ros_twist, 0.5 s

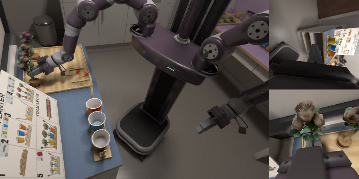R 556 -513 104, 78 -42 -46, -48 -88 -1, 9. L 247 326 180, 64 -31 -70, 45 -59 67, 0. Base. Camera 729 242 762, -58 -34 -75, -64 76 15

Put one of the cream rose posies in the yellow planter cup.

right_twist: {linear: {x: -0.032, y: 0.104, z: 0.103}, angular: {x: -0.03, y: 0.02, z: 0.00}}
right_gripper: {position: 0.006}
left_twist: {linear: {x: -0.001, y: 0.000, z: 0.000}, angular: {x: 0.00, y: 0.00, z: 0.00}}
left_gripper: {position: 0.000}
cmd_vel: {linear: {x: 0.000, y: 0.000}, angular: {z: 0.000}}
